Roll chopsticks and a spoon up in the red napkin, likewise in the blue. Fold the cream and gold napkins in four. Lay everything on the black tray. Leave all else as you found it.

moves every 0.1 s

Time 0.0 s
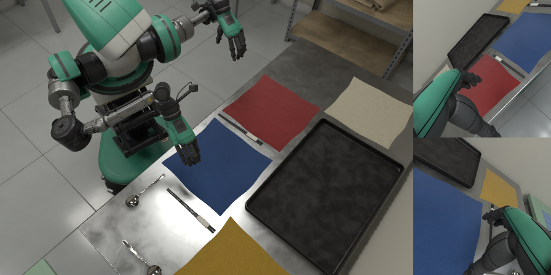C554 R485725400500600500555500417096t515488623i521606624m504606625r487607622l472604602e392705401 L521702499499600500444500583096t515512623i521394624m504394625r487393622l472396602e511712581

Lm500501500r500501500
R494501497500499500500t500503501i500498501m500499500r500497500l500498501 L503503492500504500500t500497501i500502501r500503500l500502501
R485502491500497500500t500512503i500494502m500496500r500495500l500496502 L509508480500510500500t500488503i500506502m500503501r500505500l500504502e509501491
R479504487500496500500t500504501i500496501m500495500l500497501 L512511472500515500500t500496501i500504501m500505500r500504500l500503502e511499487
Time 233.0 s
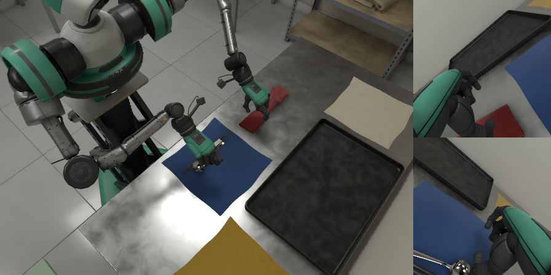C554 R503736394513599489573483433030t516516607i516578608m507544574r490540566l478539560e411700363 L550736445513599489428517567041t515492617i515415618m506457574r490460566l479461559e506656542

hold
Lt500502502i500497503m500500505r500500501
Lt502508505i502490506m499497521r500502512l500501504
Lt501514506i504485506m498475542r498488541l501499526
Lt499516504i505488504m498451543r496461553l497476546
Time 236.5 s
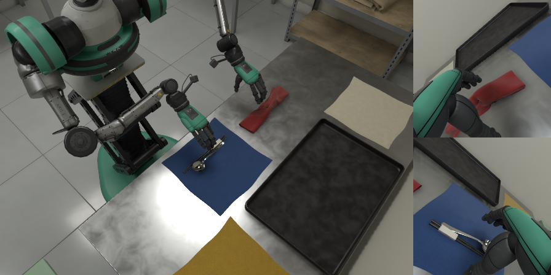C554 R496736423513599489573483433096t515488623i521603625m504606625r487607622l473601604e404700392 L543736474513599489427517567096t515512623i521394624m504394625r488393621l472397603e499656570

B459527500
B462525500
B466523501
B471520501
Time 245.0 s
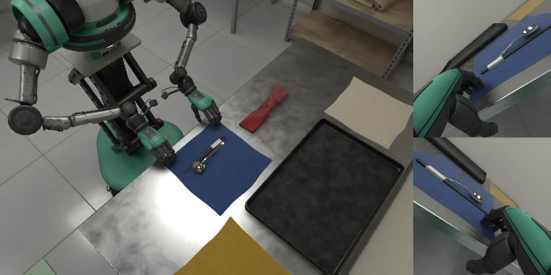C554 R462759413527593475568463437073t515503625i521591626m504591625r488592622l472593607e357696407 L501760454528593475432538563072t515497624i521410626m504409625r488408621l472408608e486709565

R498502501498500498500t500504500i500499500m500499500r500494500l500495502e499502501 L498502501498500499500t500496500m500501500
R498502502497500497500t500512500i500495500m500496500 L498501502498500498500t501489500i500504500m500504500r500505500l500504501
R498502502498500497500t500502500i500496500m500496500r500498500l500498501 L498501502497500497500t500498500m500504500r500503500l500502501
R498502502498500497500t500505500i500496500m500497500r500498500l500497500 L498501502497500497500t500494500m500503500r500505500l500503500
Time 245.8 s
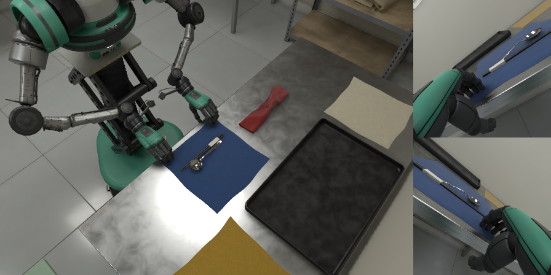C554 R460760414536587467564451441059t515511625i521585625m504586625r488583622l472585610e356698409 L500761455535588467436548559058t515489625i521416626m504415625r488417621l472415609e483711568

R498501502497500497500i500495500m500495500 L498501502497500496500i500504500m500505500
R497501501497500497500t500504500i500495500m500495500r500496500l500497500 L498501502497500496500t500495500i500502500m500501500r500504500l500504500
R498501501497500497500i500495500m500495500 L498500502497500497500t500499500i500501500m500502500r500502500l500502500
R498501501497500497500t500504500i500497500m500498500r499496500l500496500 L498500502497500497500t500496500i500505500m500505500r500504500l500504500
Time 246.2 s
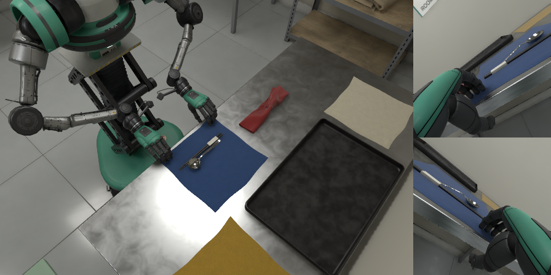C554 R460760415540584463562445443051t515515625i521580626m504581625r488579622l472581610e355699410 L499760456540584463438554557052t515485625i521419626m504418625r488421621l472419609e481711569

R498501502498500497500t501513498i500493499m500496499r499496500l500496500 L498500502497500497500
R498501502498500497500t500503500i500495500m500495500r500496500 L498500502497499497500t500496500i500505500m500505500r500504500l500504500
R498500502497500497500t500501500i500495500l500498500 L498500502497499497500t499500500i500501500m500502500r500503500l500503500
R498500502497500497500t499499500i500496500m500496500r500497500l500497500 L498500502497500497500t500493499i500505499m500502500r500505500l500504500e500499501
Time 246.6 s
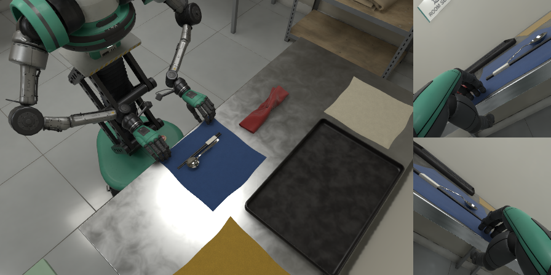C554 R459759415544580460559440446042t515520624i521576625m504577625r488575622l472577609e354700411 L498761457544580460441560554044t515482625i521424626m504423625r488425621l472424609e480712570

R498501502497500497500t500501500i500495500m500495500l500497500 L498500502497500497500t500499500i500503500m500502500r500502500l500502500
R499500502497500497500t500503500i500495500m500495500r500496500l500496500 L499499502497500497500t500496500i500505500m500505500r500503500l500503500
R498500502497500497500i500495500m500495500 L498500502497500497500t500498500i500504500m500505500
R498500502497500497500t500504500i500494500m500495500r500496500l500496500 L498500502497500496500t500496500i500505500m500505500r500504500l500504500
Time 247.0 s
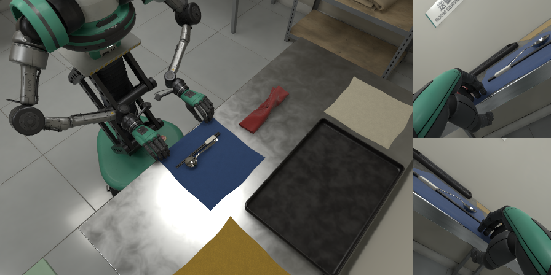C554 R458759416548576456556435449034t515523624i521572626m504573625r487570622l472573609e354702412 L498760458547576456444565552034t515478624i521429625m504428625r488429621l472427609e479712570

R498500502497500497500t500501500i500498500m500499500r500496500l500496500 L498500502497500497500t500499500i500502500m500501500r500504500l500504500
R498501502497500497500t500508499i500495499m500497499r500496500l500495500 L498499502497500497500t500492498i500505499m500502499r500505500l500505500
R498500502497500497500t500501500i500496500m500497500r500498500l500498500 L498499502497500497500t500499500i500503500m500503500r500501500l501502500
R498499502498500497500t500502500i500497500m500499500r500498500l500497500 L497499502497500497500t500498500i500502500m500501500r500503500l501503500
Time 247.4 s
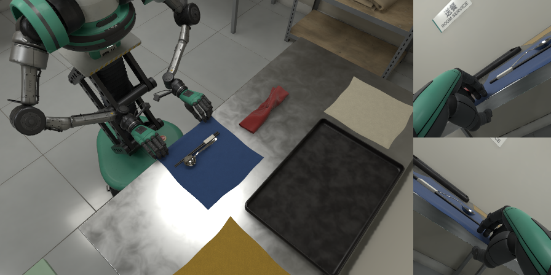C554 R458759417551572453553430452027t515527624i521569626m504569625r487566622l472568610e354703413 L497760458551572452447570549026t515473624i521433625m504431625r488433621l472432609e478713571

R498500501499500498500t501511497i500491498m500496499r500497500l500497500 Lt501489497i500506498m500503499
Rt500499500i500498499m500499500r500499500l501500500 Lt500498500i500501500m500503500r499500500l500499500
R500500500t500507498i500493498m500497499r500497500l501498500 Lt500494499i500504500m500503500r500503500l500503500
R500501500500500500500t499495502i500499501m500499501r500502500l500502500 Lt499505502i500499501m500500501r500499500l500499500
Rt500503500i500498500m500499500r500499500l500498500 Lt500498500i500502500m500501500r500503500l500503500
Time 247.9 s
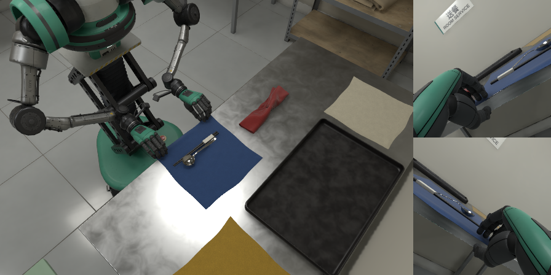C554 R457759417552571452552429452019t515532623i521566625m504567625r487564622l473566610e353703413 L496760458552571452448571548018t515468623i521436625m504434625r488436621l473434609e478713571

R500501500t501511497i500492498m500496499r500498500l500498500 Lt500504501i500498500r500498500l500498500
Rt500497501i500499500m500499500r500502500l500502500 Ll500498500
Rm500499500r500503500
hold
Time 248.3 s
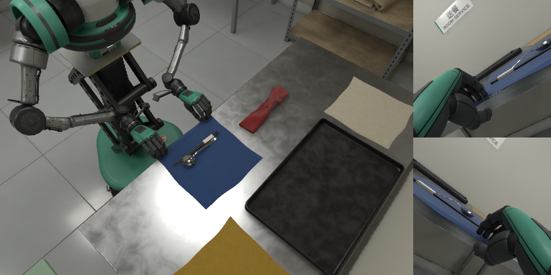C554 R457759417552570452552429452020t515531624i521566626m504566625r487566622l472568610e353703413 L496760458552571452448571548022t515471624i521434625m504434625r488434621l473432609e478713571

Lt500502500m499499500r500499500l500499500
L500499500t500503500i500498500m499498500r500498500l500498500
L500496501t500501500i500499500r500499500l500499500
L500495500501500500500t500504500i500496500m500496500r500496500l500496500
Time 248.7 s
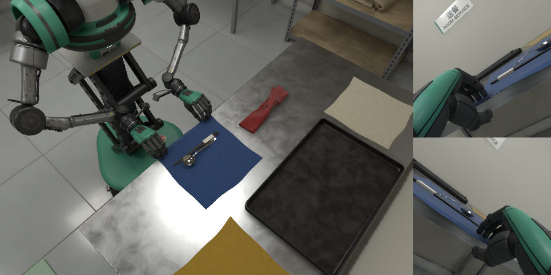C554 R457759417552570452552429452023t515528625i521567626m504567625r487566622l472569610e353703413 L496759459551571452448571548026t515474624i521433625m503432625r488433621l473431609e478713572

Ri500498500m499498501 L501497499502500502500t500501500i500499500m500499500r500499500l500498500
Ri500498499 L503500497503500504500t500506500i500495500m501495500r500494500l500494500
L505501496504500505500t500501500i500499500m500499500r500499500l500499500
Rm500497499 L505501495505500504500t500506500i500494500m500495500r500494500l500494500
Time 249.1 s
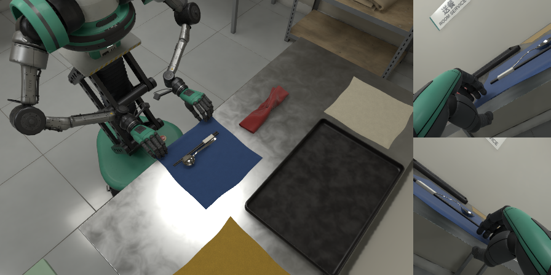C554 R457759417552570452552429452023t515528625i521566625m503567626r487566622l472569610e353703413 L497759458548575455445566551034t515478624i521429625m504428625r488428622l472426609e479712571

L503501496504500504500t500505500m500496500r500495500
L501502497m500496500
Rm501497499 L501503499501500501500
L501504500
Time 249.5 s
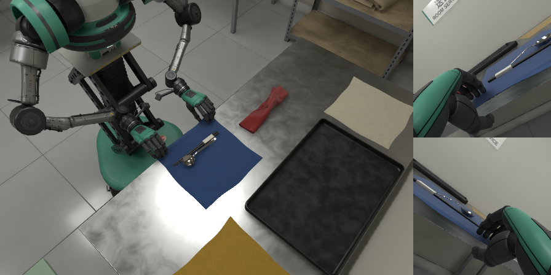C554 R457759417552570452552429452023t515528625i521566625m504567626r487566622l472569610e353703413 L498760457545579458442562553043t515482624i521424625m504424625r488423622l472422609e480712570

L500504500t500499500r500501500
Ri499499500m500496499 L499504500499500499500t500497500i500501500m500501500r500502500l500502500
L498502501498500499500t501491499i500504499m500503499r500506500l500506500
Rm500496498 L498501502498500498500t500500501i500501500m500502500r500504500l500504500
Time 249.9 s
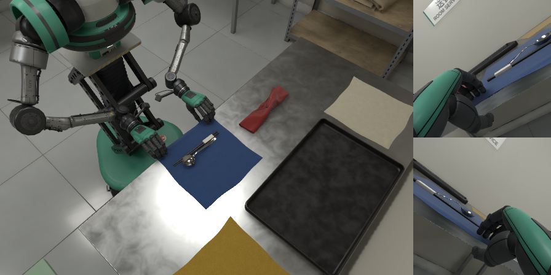C554 R457759417552570452552429452023t515528625i520566625m504567626r487566622l472569610e353703413 L498761457546578457443563552040t515479624i521425625m504423625r488426622l472424609e479713570

L499500502498500498500t500493499i500505500m500503500r500504500l500503500
L498500502498500498500t500500501i500501500r500502500
Ri501499500 L498500502498500498500t500498500i500505500m500505500r500502500l500502500
L498500502498500498500t500499500i500505500m500505500r500503500l500503500
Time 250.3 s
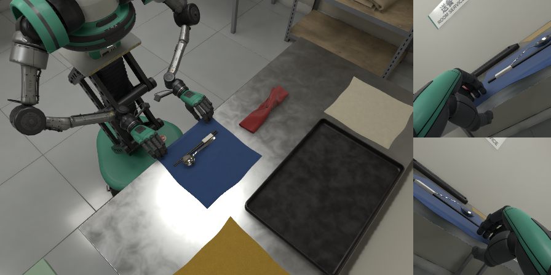C554 R457759417552570452552429452023t515528625i520566625m504566625r487566622l472569610e353703413 L497761458549575455445567551034t515476624i521428625m504426625r488429622l472427609e478713571

L499499502498500497500t500498500m500505500
L499500502498500497500t500497500i500505500m500505500r500503500l500503500
L498500502498500498500t500499500i500501500m500501500r500503500l500504500
Rm500497500 Lt500492498i500505499m500503499r500504500l500505500
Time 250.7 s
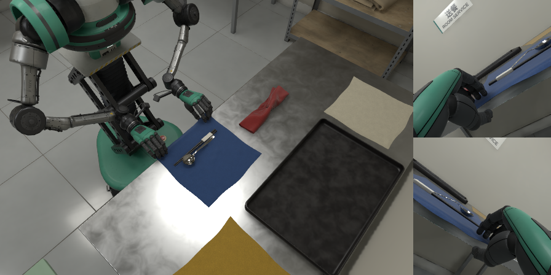C554 R457759417552570452552429452023t515528625i521566625m504566625r487566622l472569610e353703413 L496760459551571452448570548027t515473624i521432626m504430626r488433622l472431609e477713571

Ri500499500 L500500500499500499500t500499500i500503500m500504500r500501500l501500500
Lt500495499i500504499m500502499r500503500l501502500
Lt501487497i500509498m500504499r500503500l500502500
Lt500499500i500502500m500502500r500501500l500501500
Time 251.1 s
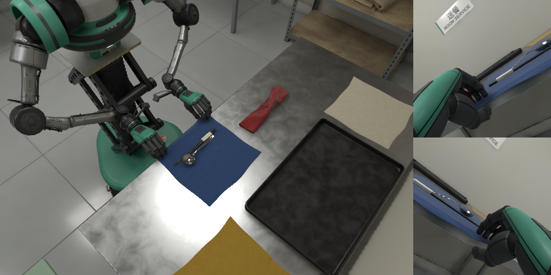C554 R457758417552570452552429453023t515528625i521566625m504566625r487566622l472569610e353703413 L496760459552570451449571548017t516466623i521435625m504433625r488436622l473434609e477713571

Lt499506502i500499501
L500501500r500497500l500497500
Lt500505501r500497500
hold
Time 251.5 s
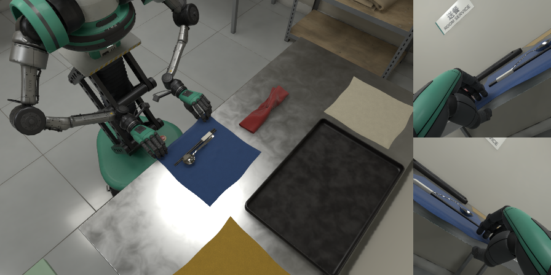C554 R457758417552570452552429453023t515528625i521566625m504566625r487566622l472569610e353703413 L496760459552570451449571548023t515472625i521433626m504433626r488434622l472432609e477713571

Rt500502500m500498500r500497500l500496500 Lt500498500i500502500r500502500l500502500
R500501500t501507498i500497499m500498499r500494500l500493500 L500500500t500493499i500505499r500507500l500506500
R500500500t500504500i500496500m500499500r500497500l500497500 L500498501t500496500m500504500r500503500l500503500
R499499500t500505499i500497499m500498499r500496500l500497500 L500498501t500495499i500505499m500502500r500505500l500504500
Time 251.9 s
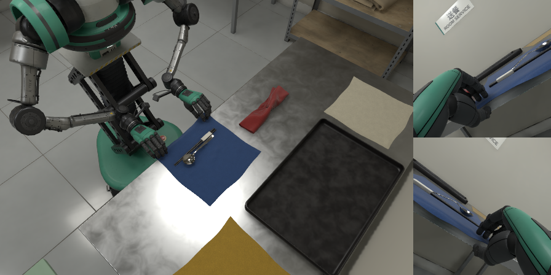C554 R457758417552570452552429452017t515533624i521565626m504565625r487562622l472564610e353703413 L496759459552570451449571548016t515467624i521437625m504435626r488438622l472436609e477713572

R499498500t500498501i500499500m500499500r500499500 L500498501t500501500i500501500r500502500l500501500
R499498501t500502500i500495500m500495500r500498500 L499498500t500499500i500504500m500506500r500502500l500502500
Rt500503500i500496500r500496500l500497500 L499497500t501493498i500504499m500503499r500503500l500503500
R499498500t500504500i500495500m500495500 L499497501t502482494i499510497m501505498
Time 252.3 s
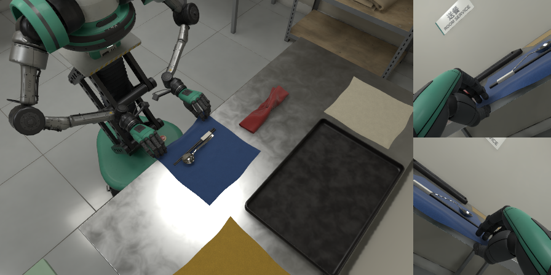C554 R457758417552571452552429452011t515535624i521561626m504562626r487558622l472560610e353703413 L496758459552570452448571548007t516462623i521441625m504439625r487441622l472440610e477713572

R499498500t500504500i500494500m500494500r500494500l501494500 L499498501t503474489i499514495m501507497r500503500l500503500
R499497501t500503500i500494500m500494500r500494500l501494500 L499498501
Rt500504500i500494499m500494499r500494500l500494500 L499498501r500502500
Rt500504500i500493499m500494499r500494500l500494499 Li499513495m500504499r500502500l501502500
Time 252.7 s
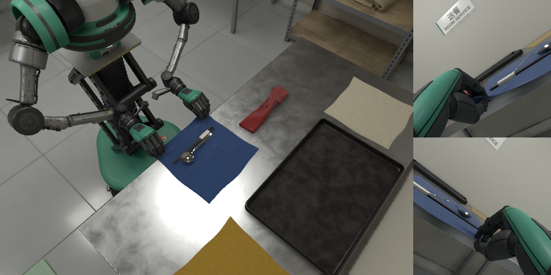C554 R456757418552571452552429452000t516539624i521554625m504555625r487551622l472553610e352703413 L495758459552570451448571548000t516454620i521442625m505443624r487444622l472442610e477713573

Rt499504500m500494500r500495500l500495499 Lt502484493
Rt499504500i499495500m500495500 Lr500502500
R500499500t500506500i499495499m500495500 Lt503484492i500515494m500504498l500502500
Rt500507499i500494498 Lt503483492m500505498r500502499
